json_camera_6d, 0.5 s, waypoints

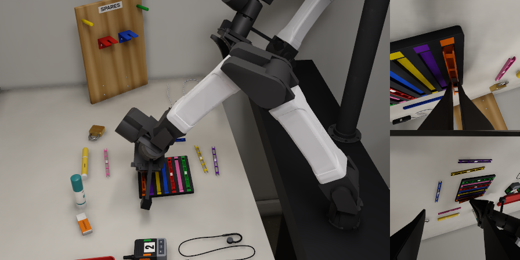R 111 -166 1243, -46 88 8, 23 21 -95, 75. L -134 106 1152, -25 17 95, -97 -7 -24, 8. Camera 1578, 0 -80 -59
{"right": {"position": [0.111, -0.166, 1.243], "rotation": [0.858, 0.419, 0.296, 0.227, 0.209, -0.951], "gripper": 0.075}, "left": {"position": [-0.134, 0.106, 1.152], "rotation": [-0.028, 0.983, -0.180, -0.967, -0.073, -0.244], "gripper": 0.008}}

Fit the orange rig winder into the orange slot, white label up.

{"right": {"position": [0.111, -0.166, 1.243], "rotation": [0.858, 0.419, 0.297, 0.227, 0.209, -0.951], "gripper": 0.075}, "left": {"position": [-0.132, 0.110, 1.150], "rotation": [0.031, 0.978, -0.206, -0.983, -0.007, -0.183], "gripper": 0.003}}
